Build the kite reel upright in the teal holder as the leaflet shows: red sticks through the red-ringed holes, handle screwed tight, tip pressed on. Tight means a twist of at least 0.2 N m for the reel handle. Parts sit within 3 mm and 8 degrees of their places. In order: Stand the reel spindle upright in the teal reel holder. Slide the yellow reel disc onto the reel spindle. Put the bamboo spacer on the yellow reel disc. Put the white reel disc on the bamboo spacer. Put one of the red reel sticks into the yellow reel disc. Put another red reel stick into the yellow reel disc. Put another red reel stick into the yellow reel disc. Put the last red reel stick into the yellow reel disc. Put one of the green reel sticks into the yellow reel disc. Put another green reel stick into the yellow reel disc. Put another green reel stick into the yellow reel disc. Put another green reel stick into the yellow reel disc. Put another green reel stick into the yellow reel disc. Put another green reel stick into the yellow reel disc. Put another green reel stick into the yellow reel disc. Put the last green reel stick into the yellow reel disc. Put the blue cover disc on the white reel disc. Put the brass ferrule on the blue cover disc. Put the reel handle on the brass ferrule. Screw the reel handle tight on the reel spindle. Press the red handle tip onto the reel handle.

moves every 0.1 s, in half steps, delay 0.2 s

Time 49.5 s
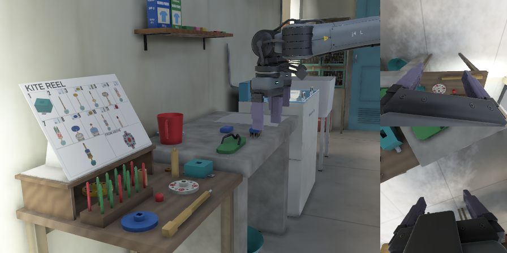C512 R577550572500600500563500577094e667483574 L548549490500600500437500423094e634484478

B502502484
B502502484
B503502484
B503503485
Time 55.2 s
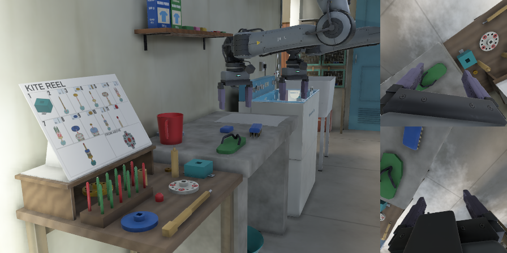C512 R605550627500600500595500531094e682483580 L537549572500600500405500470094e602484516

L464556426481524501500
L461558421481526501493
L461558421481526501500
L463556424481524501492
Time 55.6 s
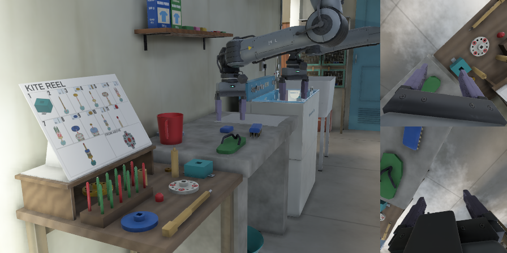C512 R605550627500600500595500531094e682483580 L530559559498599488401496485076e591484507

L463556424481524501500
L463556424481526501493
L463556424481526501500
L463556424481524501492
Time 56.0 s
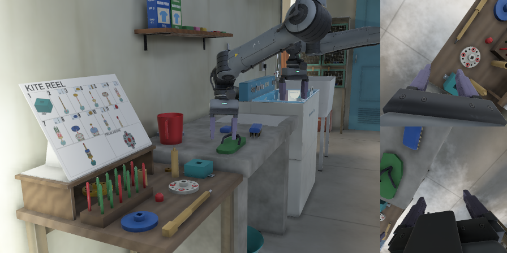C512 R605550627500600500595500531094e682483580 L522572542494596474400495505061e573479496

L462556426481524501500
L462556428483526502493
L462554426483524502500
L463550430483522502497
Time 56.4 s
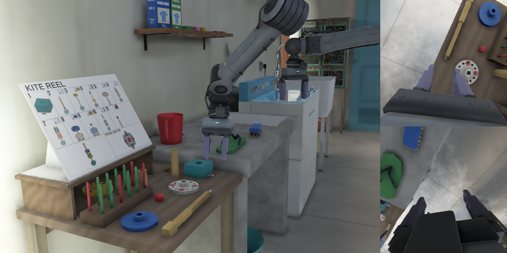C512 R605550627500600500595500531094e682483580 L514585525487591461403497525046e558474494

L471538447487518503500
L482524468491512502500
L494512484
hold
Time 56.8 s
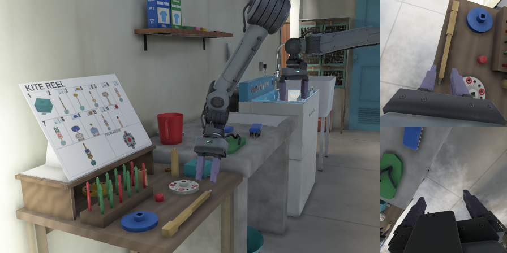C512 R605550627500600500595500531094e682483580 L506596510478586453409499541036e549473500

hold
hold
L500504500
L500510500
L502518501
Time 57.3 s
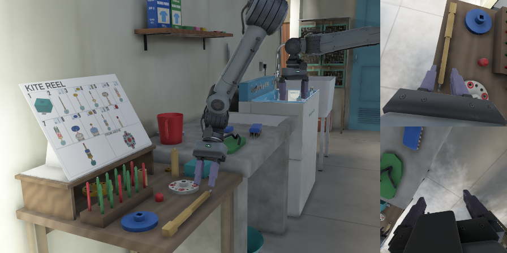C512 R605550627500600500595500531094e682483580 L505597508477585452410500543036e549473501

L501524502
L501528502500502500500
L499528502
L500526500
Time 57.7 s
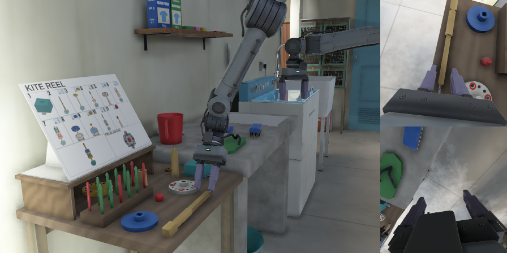C512 R605550627500600500595500531094e682483580 L505601508477585452410500543036e549475506

L500520500
L500510500
L500502500
hold
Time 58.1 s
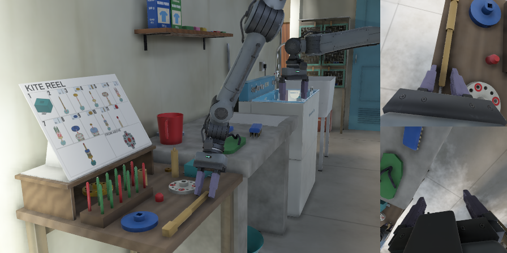C512 R605550627500600500595500531094e682483580 L505607508477585452410500544036e550478516

L500500500500500500464
L500500500
hold
hold
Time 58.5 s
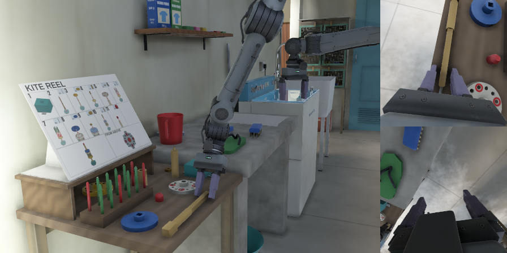C512 R605550627500600500595500531094e682483580 L505607508477585452410500544036e550478517

hold
hold
L500496500
L499476502
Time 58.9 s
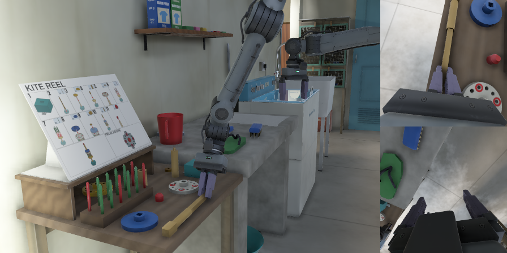C512 R605550627500600500595500531094e682483580 L505607508477585452410500544013e550478517

L500450500500502500500
L502430507501512496500e479458399
L509422519504522493500
L513422528507528489500
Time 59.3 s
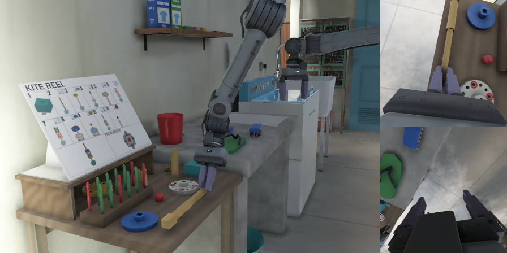C512 R605550627500600500595500531094e682483580 L505600508476585453411500545013e549475507

L516426531507532489500
L516430533507534489500
L516436533506532487500
L516444533506532487500
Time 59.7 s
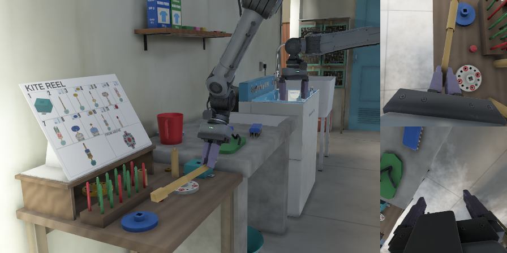C512 R605550627500600500595500531094e682483580 L508583515473589463423503564013e544464488

L516450533507534489500
L516454531507534489500e462452486
L516456531507532489500e461452492
L516460531507532489500
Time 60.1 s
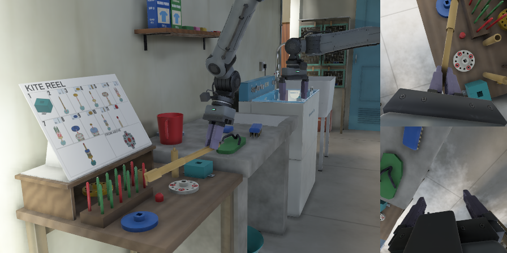C512 R605550627500600500595500531094e682483580 L511572521473593474440505580013e539454480

L518466532507532489500
L518472532507532489500
L518478532507532489500
L515486529507532489500
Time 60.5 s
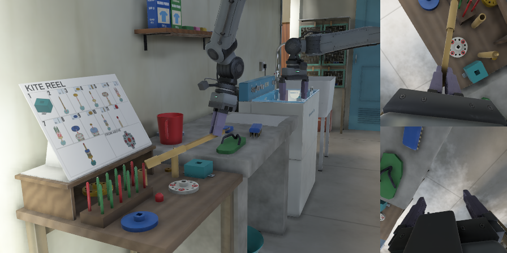C512 R605550627500600500595500531094e682483580 L515563528476596485462505592013e531444479

L510492525506528491500
L497498518504522493500
L483504510503514495500
L467512501502508499500
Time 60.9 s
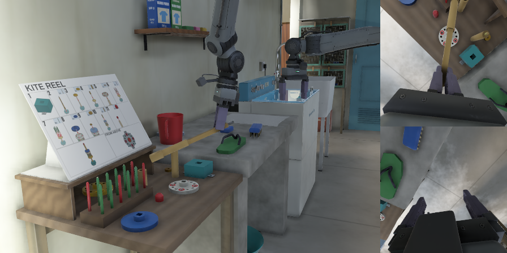C512 R605550627500600500595500531094e682483580 L519560535482598497487501599013e526438481

L460518493
L467514493
L477508494
L488504497
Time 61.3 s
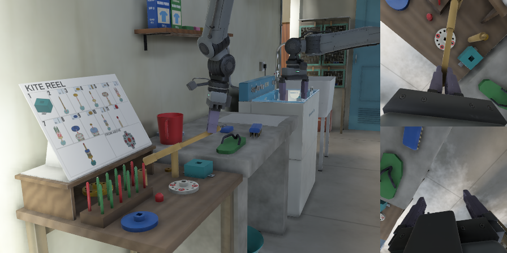C512 R605550627500600500595500531094e682483580 L512562535484599499493500600013e524438483

hold
hold
hold
L490504499
L477510500500498500500
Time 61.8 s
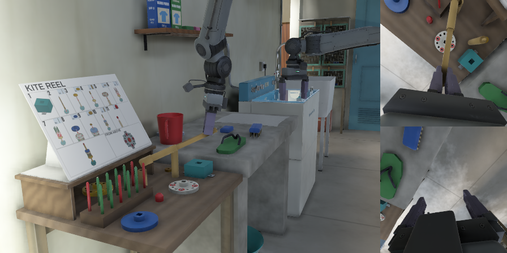C512 R605550627500600500595500531094e682483580 L510563535483599499493500600013e524438483

L460516502499496502500
L446522500
L442526499499496502500
L440526498
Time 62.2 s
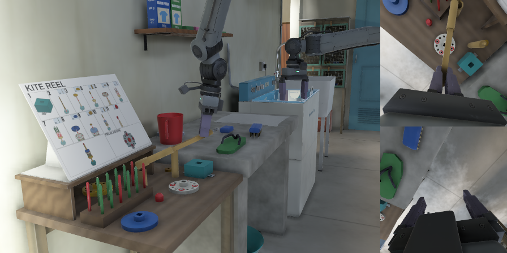C512 R605550627500600500595500531094e682483580 L505566535483599498491500600013e524440485

L445524498501496504500
L451524497
L457526497499498504500
L457524497498498506500
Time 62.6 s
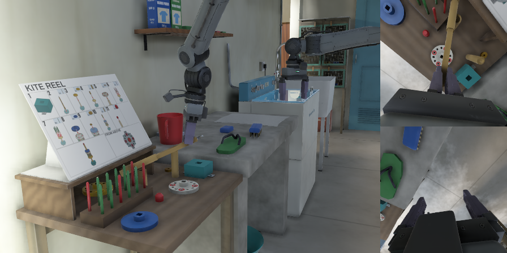C512 R605550627500600500595500531094e682483580 L492571535482598498488500599013e524446490

L457524497
L458524495498500506500
L457522497500498506500
L462522496501498504500
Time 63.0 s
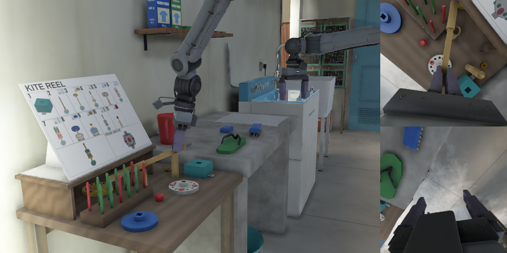C512 R605550627500600500595500531094e682483580 L483577534480598497487500599013e525451495

L469520492499502504500
L480516490498504506500
L487514488498506506500
L487514488498506506500
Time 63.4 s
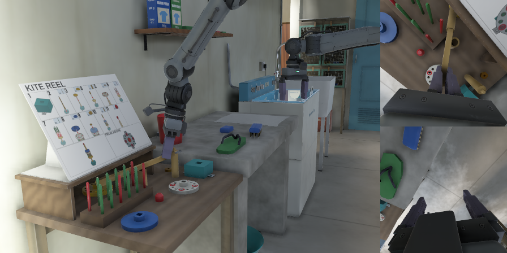C512 R605550627500600500595500531094e682483580 L474582533477597497487500599013e526456502

L487514488500506506500
L489514489501506504500
L490512489499506504500
L490506491499508502500
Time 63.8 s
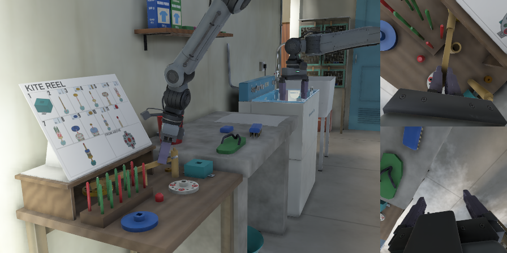C512 R605550627500600500595500531094e682483580 L471585530473596498492500600013e527458504

L494498492501510498500
L494492492499512496500
L494490492499514496500
L493488494501514496500
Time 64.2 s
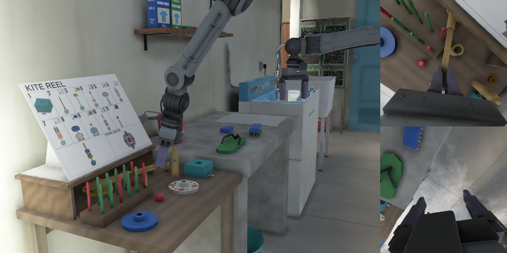C512 R605550627500600500595500531094e682483580 L470587528472596500498500600013e528459505

L494488492499514496500
L494488490499514496500
L494490492499514496500
L494492490499514496500
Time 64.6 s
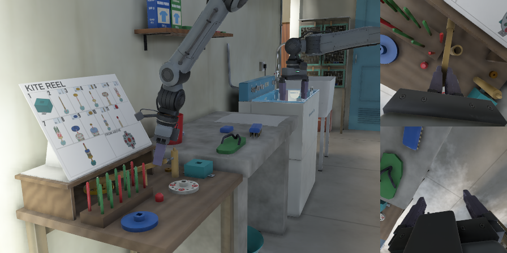C512 R605550627500600500595500531094e682483580 L468585526476597502509500600013e525456505

L494492492499514496500
L493492494501514496500
L495494495501514498500
L495498495500512500500
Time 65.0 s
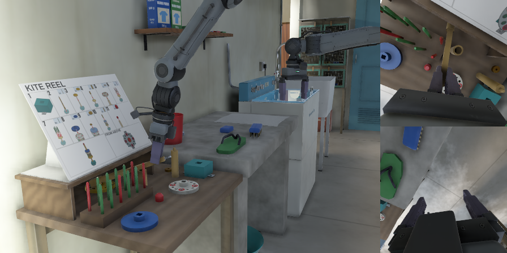C512 R605550627500600500595500531094e682483580 L467583524479598503518500598013e524454505

L497500497500514500500
L498498499500514500500
L498498499500512500500
L498500499500510500500
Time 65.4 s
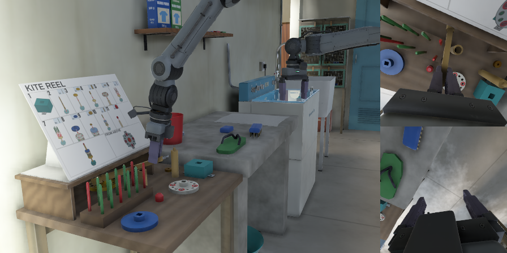C512 R605550627500600500595500531094e682483580 L466582523482598506529500596013e523454505

L499500502500510500500
L499500504500512500500
L499500504500512500500
L499500502499510502500
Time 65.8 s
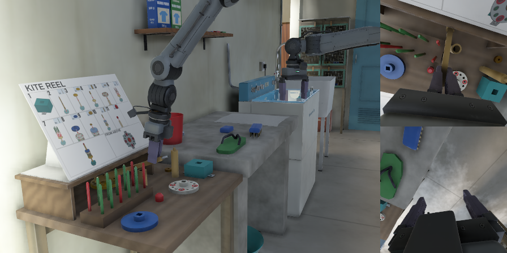C512 R605550627500600500595500531094e682483580 L466582523482598507537500593013e522453506

L499500502499512502500
L501500502500512500500
L501500504502512501500
L499500502502510501500
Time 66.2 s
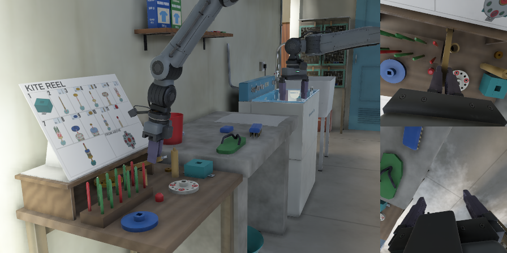C512 R605550627500600500595500531094e682483580 L466582523483598508545501589013e522453506

L500500500500510500500
L499500502500512500500
L499500502500512500500
L499498502500512500500
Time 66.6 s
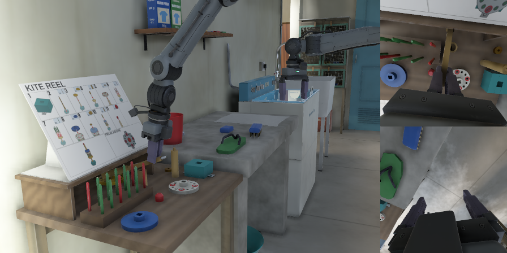C512 R605550627500600500595500531094e682483580 L466582524483598510551500586013e522453506

L499498502500512500500
L499500504500512500500
L499500504500512500500
L501500504502510501500
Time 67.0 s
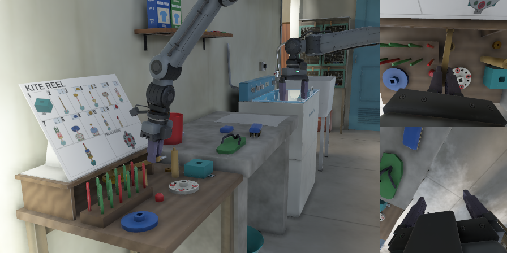C512 R605550627500600500595500531094e682483580 L466582524485598511560500580013e521453507

L501500502502508501500
L504500501500506500500
L501500502500504500500
hold
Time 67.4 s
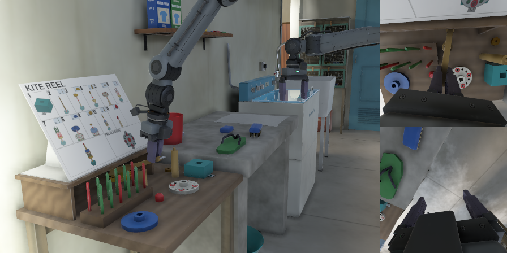C512 R605550627500600500595500531094e682483580 L466582525485598513565500576013e521453508

hold
hold
L504498499500498500500
L509496498500494500500
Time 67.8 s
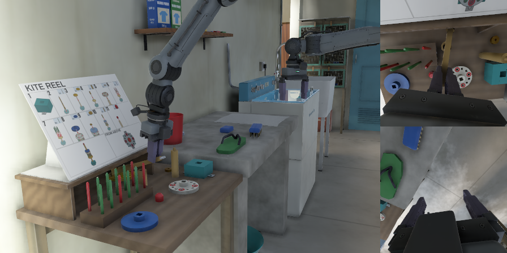C512 R605550627500600500595500531094e682483580 L466582525486598513567500574013e521453508

L516492500500490500500
L526490505500488500500
L529490508502488501500
L531490508502488501500e503484468
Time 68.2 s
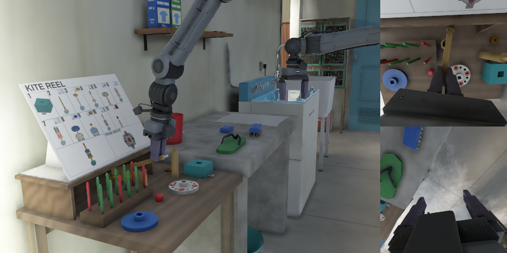C512 R605550627500600500595500531094e682483580 L469581525485598512563500578013e521451505

L538490504500488500500
L546490504500488500500
L555488504502490501500
L559488503501490502500
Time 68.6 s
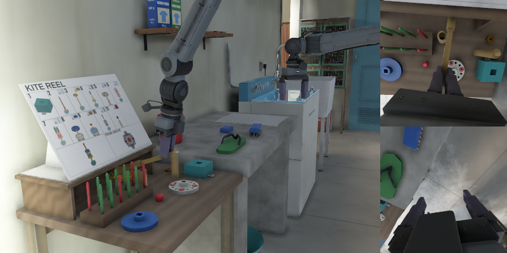C512 R605550627500600500595500531094e682483580 L477579527484598510555500583013e520446498

L562488502501490502500
L563484505502490501500
L565480505501488498500
L564476507501486498500
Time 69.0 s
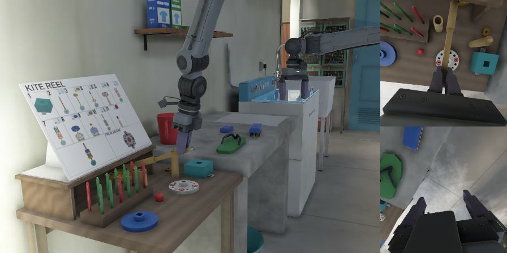C512 R605550627500600500595500531094e682483580 L490576527482598510548500588013e520441491

L564472507499486498500
L566470507499486498500
L562466508499486496500
L558460507498486493500
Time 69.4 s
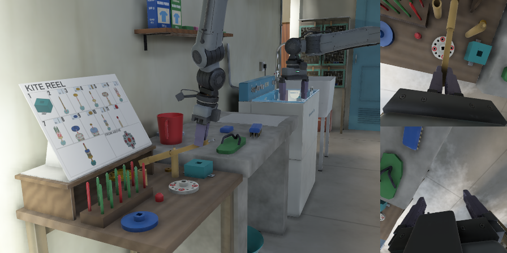C512 R605550627500600500595500531094e682483580 L505570529482598507539500592013e519435488

L551454510497486489500
L546450514499486487500
L533454523502484484500
L524460535506480479500e481466516
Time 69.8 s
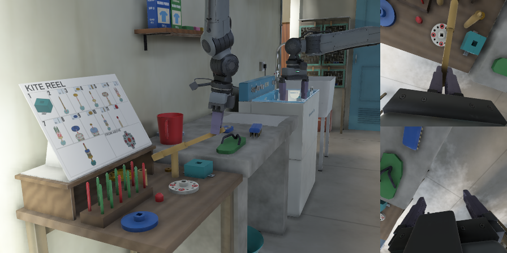C512 R605550627500600500595500531094e682483580 L517561531488599504528499596013e516427488

L513466543509476475500e485474517
L506468545511474476500
L502468548511474476500
L500470548511474476500
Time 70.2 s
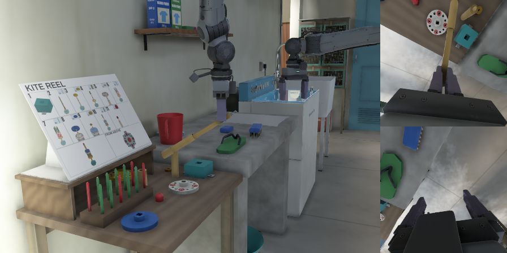C512 R605550627500600500595500531094e682483580 L522552539503600508511492599013e511419492

L495472542510474478500e506498487
L492472539512474478500e524520457
L489472534513472476500e532534451
L486472536511472476500e535542455
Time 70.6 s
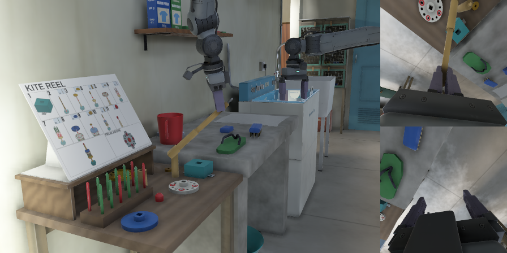C512 R605550627500600500595500531094e682483580 L521545549519597518489484598013e509416494

L484474535511474476500e537550462
L483478531511474476500e530542475
L481480526511474476500
L479480523510474478500
